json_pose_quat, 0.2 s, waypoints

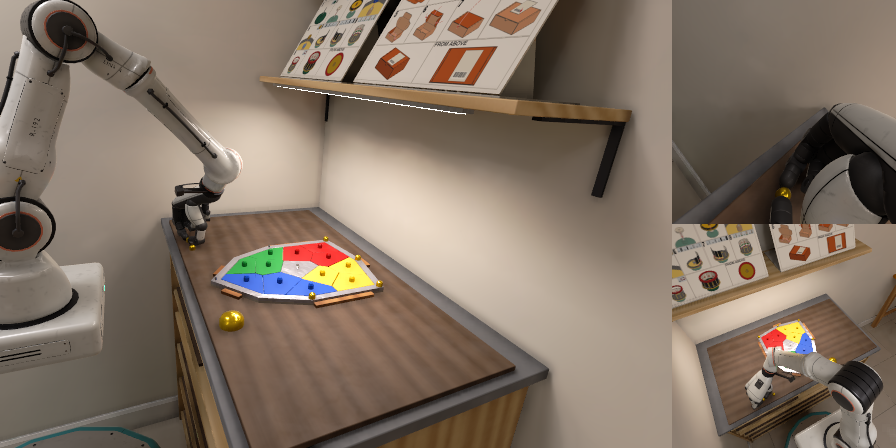R 402 251 9, -1 4 -100, -37 93 4, 2, tips 24 48 154, 26 81 156, 8 62 104, -14 57 93, -30 56 84. Base. Camera 254 -886 482, 46 83 -33, 89 -45 9
{"arm": {"position": [0.402, 0.251, 0.009], "rotation": [0.003, 0.187, -0.982, -0.020], "gripper": 0.002, "thumb": [0.024, 0.048, 0.154], "index": [0.026, 0.081, 0.156], "middle": [0.008, 0.062, 0.104], "ring": [-0.014, 0.057, 0.093], "little": [-0.030, 0.056, 0.084]}, "base": [0.000, 0.000, 0.000]}

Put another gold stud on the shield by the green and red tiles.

{"arm": {"position": [0.402, 0.251, 0.010], "rotation": [0.003, 0.188, -0.982, -0.020], "gripper": 0.000, "thumb": [0.024, 0.050, 0.154], "index": [0.026, 0.079, 0.156], "middle": [0.008, 0.062, 0.101], "ring": [-0.014, 0.057, 0.089], "little": [-0.029, 0.056, 0.081]}}
